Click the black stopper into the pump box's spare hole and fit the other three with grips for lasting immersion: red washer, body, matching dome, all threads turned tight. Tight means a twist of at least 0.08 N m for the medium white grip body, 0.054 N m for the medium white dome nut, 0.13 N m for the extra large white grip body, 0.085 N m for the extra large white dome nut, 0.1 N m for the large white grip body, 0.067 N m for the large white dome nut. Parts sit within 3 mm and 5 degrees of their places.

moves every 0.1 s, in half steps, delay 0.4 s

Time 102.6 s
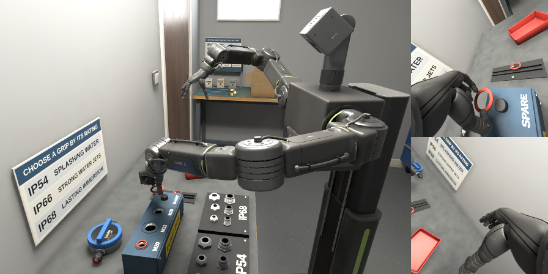C522 R489570534500600500401500490080t513490603i518589604m503590605r489590602l476588586e574536579 L460623433500600500555500416024t513486590i514436591m505463556r492465550l482466545e528564370

L507524415500478500500
L504526446498478500500
L503522471498480500500
L502512489498486500500
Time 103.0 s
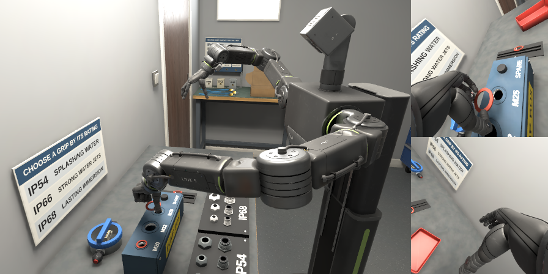C522 R489570534500600500401500490080t513490603i518589604m503590605r489590602l476588586e574536579 L461623410500600500565500424024t513486590i514436591m505463556r492465550l482466545e537563356

hold
hold
hold
hold
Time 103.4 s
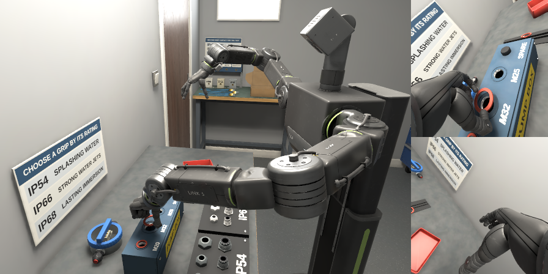C522 R489570534500600500401500490080t513490603i518589604m503590605r489590602l476588586e574536579 L462628401500600500575500433024t513486590i514436591m505463556r492465550l482466545e541564351

hold
hold
hold
L502500502
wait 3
L499504494
L497510492502500500500t501497500i500504499
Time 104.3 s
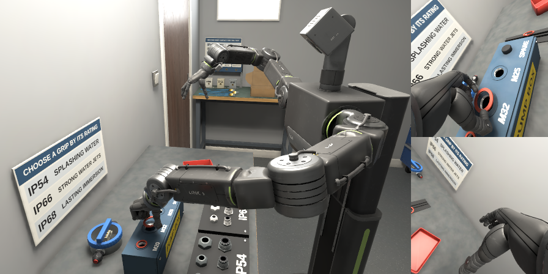C522 R489570534500600500401500490080t513490603i518589604m503590605r489590602l476588586e574536579 L462628401500600499575500434024t513486590i514436591m505463556r492465550l482466545e541564351

L497514492
L499514496
L502512498
L504508499
hold
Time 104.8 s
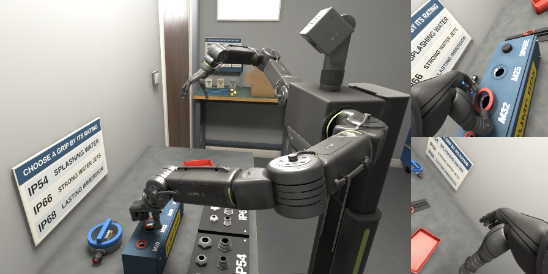C522 R489570534500600500401500490080t513490603i518589604m503590605r489590602l476588586e574536579 L461629401500600500575500434024t513486591i513436591m505463556r492465550l482466545e541565351

hold
hold
L502500500500502502500t500497499i500503499
L502500500500504502500t500499500i500501500
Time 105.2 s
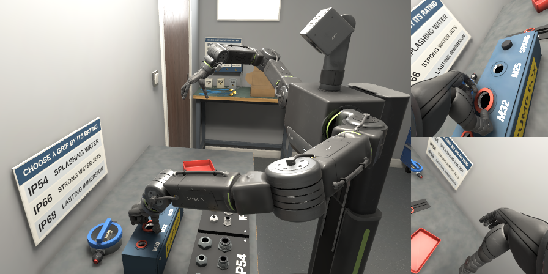C522 R489570534500600500401500490080t513490603i518589604m503590605r489590602l476588586e574536579 L461631400500600500575500434024t514486591i513436591m505463556r492465550l482466545e541566351

L502498500500506500500t500501500i500499500
L502498500500506500500t499502500i500498500
L502498500500508500500t500503500i500497500
L502496500t499505501i499495501m500500503r500500502l500500501
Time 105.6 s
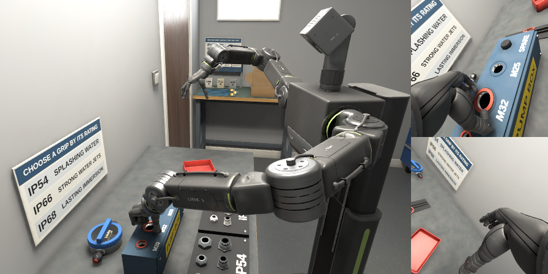C522 R489570534500600500401500490080t513490603i518589604m503590605r489590602l476588586e574536579 L461631400500600500575500434024t514486591i513436591m505463556r492465550l482466545e541566351

L502484500498500500500m500500504r500501503l500501503
L505472503496494503500m500500505r500502503
Re498498498 L506466511494488503500t500501500i500499500r500501503l500501503e498462500
L509468525492484503500m500500502
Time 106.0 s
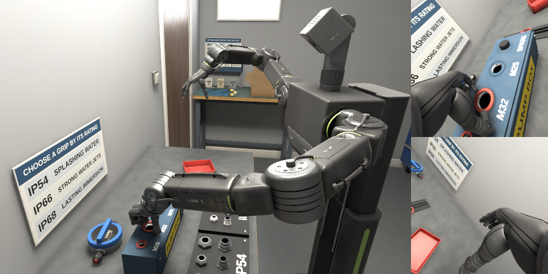C522 R489570534500600500401500490080t513490603i518589604m503590605r489590602l476588586e574536579 L461631400500600500572500431026t513488591i513434591m505463556r492465550l482466545e541567352

L511472551491480504500
L517476580491478506500m500500501r500500501l500500501
L521484604491478506500
L524494618491478506500r499499501
